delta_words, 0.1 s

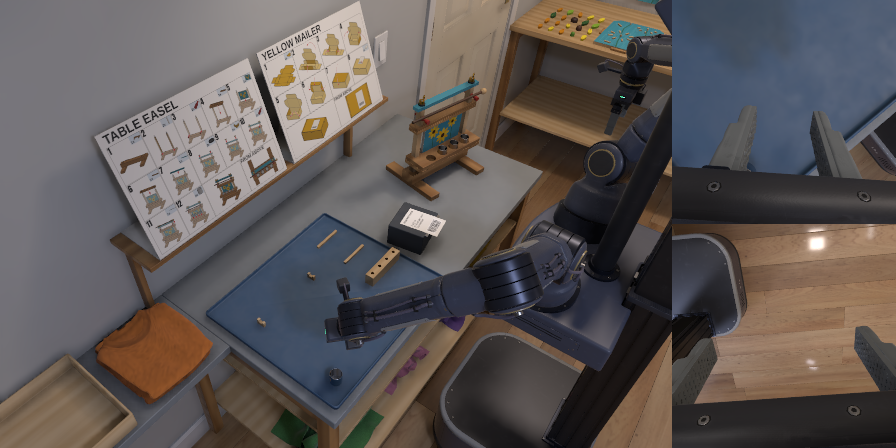R 821 874 1367, 1 100 0, 62 0 79, 110. L 27 1054 749, -6 87 48, 99 -2 15, 43. Base. Camera 1159, 0 69 73, 100 0 0

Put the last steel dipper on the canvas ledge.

R right 0 L left 18 down 13 near 46 cw 1 tipleft 1
